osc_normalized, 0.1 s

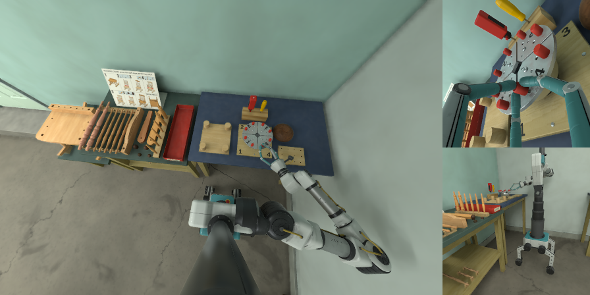R 444 -231 969, 84 44 -31, -27 -16 -95, 9, tips 0 -6 199, 12 5 199, -12 6 199. Base. Camera 59 -4 1852, 36 4 -93, 11 -99 -1

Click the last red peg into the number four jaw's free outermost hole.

[-0.001, -0.005, -0.013, 0.000, 0.000, 0.000, 0.74, 0.000, 0.006, -0.006, -0.006, -0.002, -0.007, 0.008, -0.007, -0.007, 0.000, 0.000, 0.000]
